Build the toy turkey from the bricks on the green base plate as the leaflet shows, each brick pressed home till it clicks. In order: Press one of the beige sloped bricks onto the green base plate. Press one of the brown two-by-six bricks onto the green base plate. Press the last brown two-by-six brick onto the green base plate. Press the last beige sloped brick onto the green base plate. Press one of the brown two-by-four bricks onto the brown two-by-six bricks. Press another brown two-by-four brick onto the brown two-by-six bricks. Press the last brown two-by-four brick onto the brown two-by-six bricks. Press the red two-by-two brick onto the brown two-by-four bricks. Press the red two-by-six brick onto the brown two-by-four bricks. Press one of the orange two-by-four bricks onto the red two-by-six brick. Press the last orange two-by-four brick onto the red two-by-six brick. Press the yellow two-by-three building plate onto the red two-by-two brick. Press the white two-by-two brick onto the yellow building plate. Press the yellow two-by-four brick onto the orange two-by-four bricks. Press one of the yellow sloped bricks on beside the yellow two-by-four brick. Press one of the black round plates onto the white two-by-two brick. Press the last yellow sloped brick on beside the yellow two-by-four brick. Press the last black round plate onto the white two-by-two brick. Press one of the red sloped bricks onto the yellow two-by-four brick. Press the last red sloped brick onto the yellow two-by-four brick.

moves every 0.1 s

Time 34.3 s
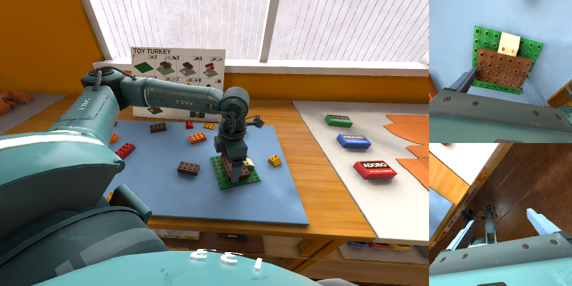C541 R611530241500600500579500439110e598487169 L508596330500600501524501403094e433538339 E538541

L499499499
L500495500
L501488500
L500480500
L500476500
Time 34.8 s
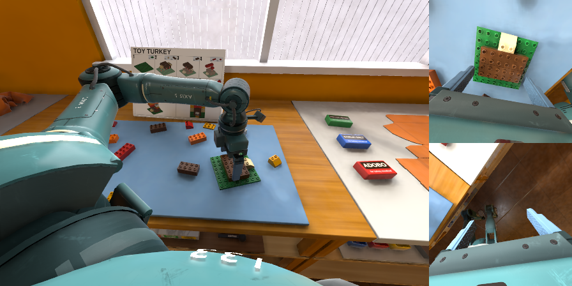C541 R611530241500600500579500439110e598487169 L508589329500600500524500403107e433536339 E538541

L500480501
L500487500
L500493500
hold
hold
hold
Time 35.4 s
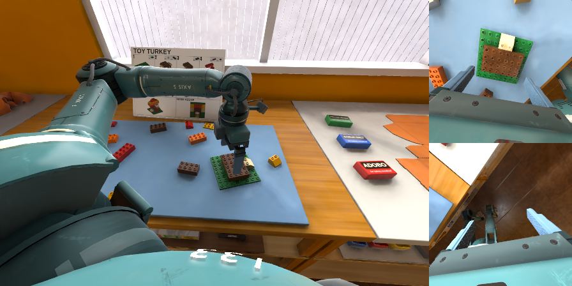C541 R611530241500600500579500439110e598487169 L508584329500600500524500403107e433534339 E538541

B498502498
B491509491
B483518483
L498500500500500500500 B476525476
L499500500 B473528473
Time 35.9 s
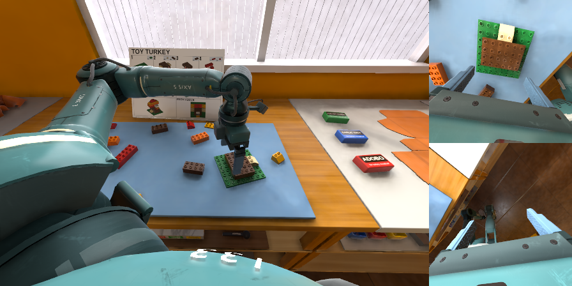C541 R611530241500600500579500439110e598487169 L508584329500600500524500403107e433534339 E538541

B474527474
B479521479
B487513487
hold
hold
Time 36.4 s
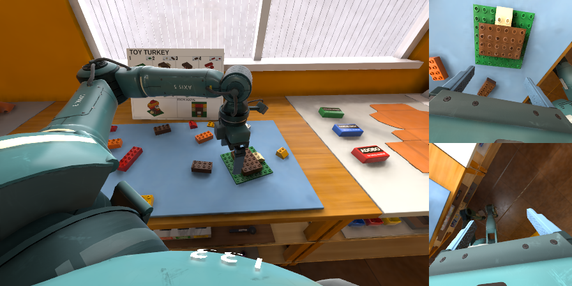C541 R611530241500600500579500439110e599487169 L508584329500600500524500403107e434534339 E538541

hold
hold
hold
hold
L490499501500500500460
L478497503500500500460
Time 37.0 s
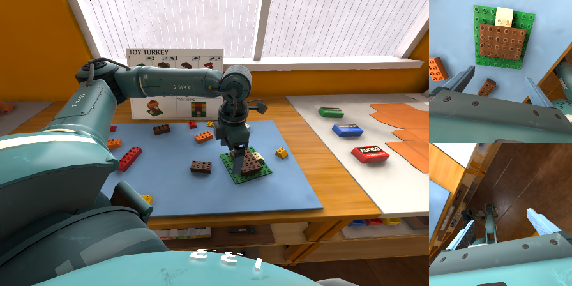C541 R611530241500600500579500439110e598487169 L506584330500600500524500403103e432534338 E538541

L460497507500500500460
L445499509500500500460
L436501510500500500463
L434501510
L434501511
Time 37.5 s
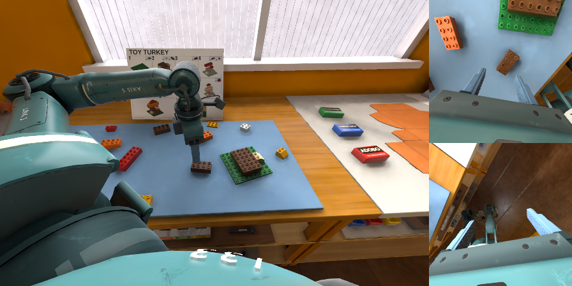C541 R611530241500600500579500439110e599487169 L482584334501600501524500403062e403536323 E538541

L434501511
L434501511
Re500500500 L434501511e467507447
L434501511e475507451
L434501511e482507455
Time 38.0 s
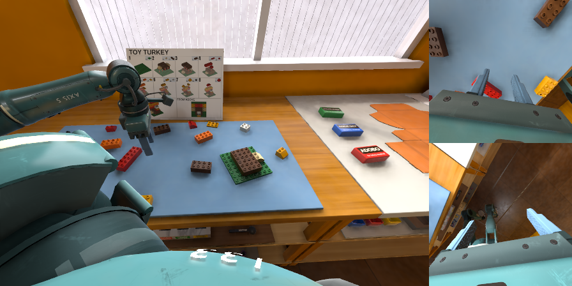C541 R611530241500600500579500439110e599487169 L443584340501600500524500403048e383539294 E538541

L433500511e486504459
L434501511e490502465
L434501511e494501473
L434501511e496502479
L433501511500499501500e498501487
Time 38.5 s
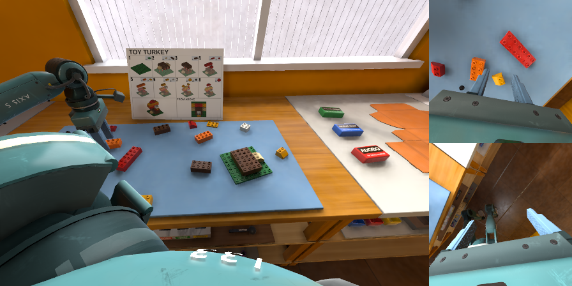C541 R611530241500600500579500439110e598487169 L407584346501600500524500403048e378541277 E538541

L434501511e499500493
L435501512e500500500
L436502512
L443503510
L453504509
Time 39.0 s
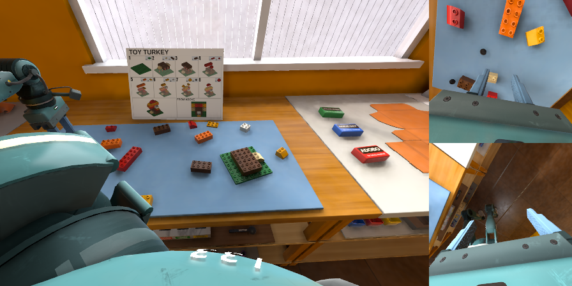C541 R611530241500600500579500439110e599487169 L373586351501600500525499403048e378540276 E538541

L470507507
L486509504
L496507503
hold
hold
